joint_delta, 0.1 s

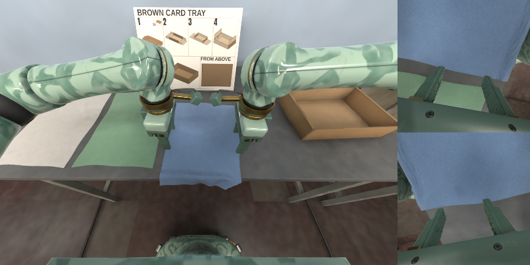R joints 121 37 -98 124 128 -100 30, 449 -119 68, 0 1 -100, 100 -6 0, 62. L joints 103 30 -79 118 132 -123 37, 462 89 69, -1 0 -100, -100 7 1, 62. Torso joints 141. Base. Head 0 54. Camera 237 0 399, 58 0 -81, 0 -100 0

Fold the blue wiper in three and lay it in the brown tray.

R495500498507491504506500 L493501498506491503502500 B500500500
